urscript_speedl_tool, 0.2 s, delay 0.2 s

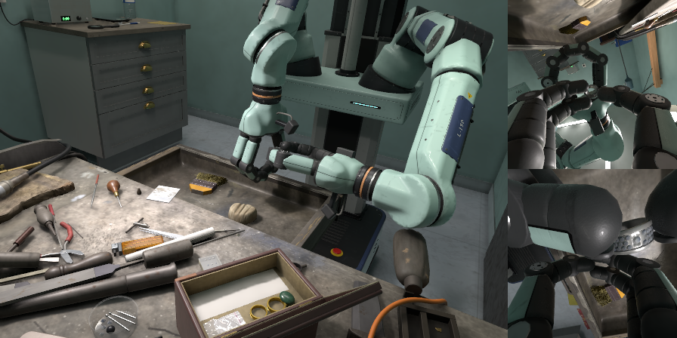R 38 381 724, 0 100 1, -77 1 -64, 0, tips 0 -7 158, 15 6 159, -15 7 160. L 66 296 669, -79 1 61, -59 -31 -75, 10, tips 0 19 159, 15 -15 160, -15 -12 160. Camera 453, 3 45 89, 100 -6 0

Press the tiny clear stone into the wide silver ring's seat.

speedl(in_tool([0.000, 0.000, 0.000, 0.00, 0.00, 0.00]), a=5) # right
rq_move(255) # right
set_thumb([0.000, 0.000, 0.000]) # right
set_index([0.000, 0.000, 0.000]) # right
set_middle([0.000, 0.000, 0.000]) # right
speedl(in_tool([0.000, 0.000, 0.000, 0.00, 0.00, 0.00]), a=5) # left
rq_move(255) # left
set_thumb([0.000, 0.000, 0.000]) # left
set_index([0.000, 0.000, 0.000]) # left
set_middle([0.000, 0.000, 0.000]) # left
